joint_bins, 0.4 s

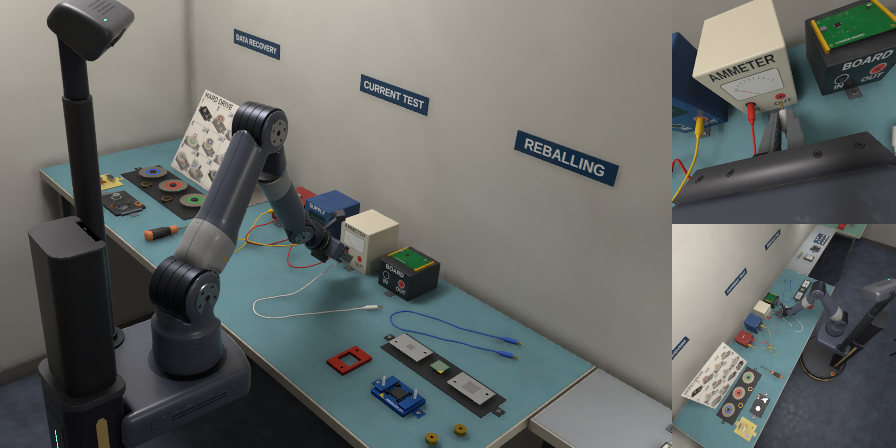R joints -17 45 102 -142 20 -26, 609 123 71, 77 2 -64, 3 -100 1, 10. Torso joints 529. Base. Camera -516 -1078 1018, 59 66 -46, 76 -64 6

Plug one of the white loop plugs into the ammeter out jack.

128 133 125 126 129 130 0 128 128 128 128
